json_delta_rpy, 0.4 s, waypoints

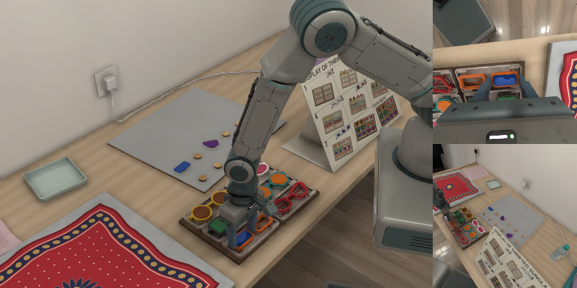R 464 175 823, 0 0 -100, 47 88 0, 60. Base. Camera 284 1004 1719, 22 -78 -59, -97 -26 -2

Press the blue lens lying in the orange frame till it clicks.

{"arm": {"position": {"x": 0.2, "y": 0.1, "z": 9.5}}}
